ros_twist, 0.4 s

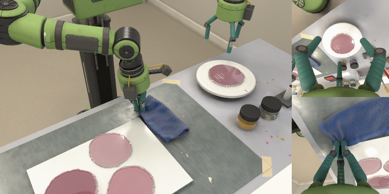R 503 -120 879, 2 13 -99, 95 30 6, 7. L 488 216 982, 0 0 -100, 0 100 0, 102. Camera 997 -416 1451, -62 40 -68, 54 84 0

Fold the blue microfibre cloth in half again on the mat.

right_twist: {linear: {x: -0.001, y: 0.001, z: 0.005}, angular: {x: -0.03, y: 0.02, z: -0.05}}
right_gripper: {position: 0.005}
left_twist: {linear: {x: 0.000, y: 0.000, z: 0.000}, angular: {x: 0.00, y: 0.00, z: 0.00}}
left_gripper: {position: 0.102}
